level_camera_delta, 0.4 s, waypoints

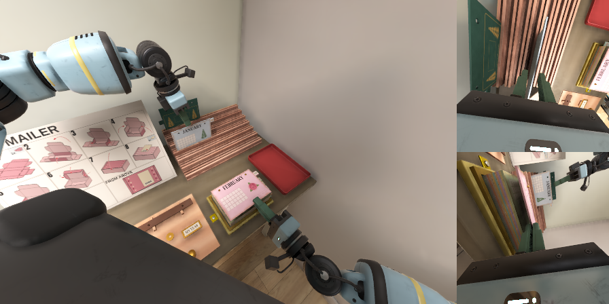R 89 447 205, -57 5 82, -4 -100 3, 3. L -155 325 461, 15 98 14, 55 3 -83, 22. Base. Head 22 47. Camera 515, 0 73 68, 100 0 0

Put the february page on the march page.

R500502500496500498497 L502518498 B500500500 E499500
